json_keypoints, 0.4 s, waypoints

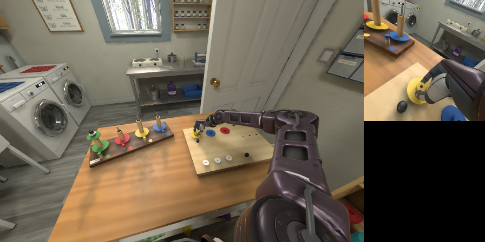R 507 -390 43, 2 35 -94, 100 -7 0, 8, tips 13 24 104, 13 52 105, 5 37 59, -8 34 53, -17 33 47. Base. Head -32 39. Camera 123 -49 551, 65 -41 -64, -53 -85 0
{"arm": {"points": [504.7, -432.0, 155.4, 493.3, -389.3, 43.0, 521.2, -391.3, 42.8], "thumb": [13.0, 23.8, 104.3], "index": [13.5, 51.8, 105.3], "middle": [5.1, 36.8, 58.8], "ring": [-8.3, 33.5, 52.5], "little": [-17.4, 32.8, 47.4]}, "base": [0.0, 0.0, 0.000], "head": [-0.562, 0.687]}

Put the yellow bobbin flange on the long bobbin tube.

{"arm": {"points": [520.1, -408.7, 200.6, 513.0, -366.2, 88.1, 532.9, -367.7, 88.1], "thumb": [13.5, 30.1, 102.9], "index": [13.8, 44.6, 103.5], "middle": [5.2, 36.9, 55.1], "ring": [-8.3, 33.5, 49.9], "little": [-17.3, 32.8, 44.8]}, "base": [-0.2, -0.2, 0.000], "head": [-0.560, 0.687]}
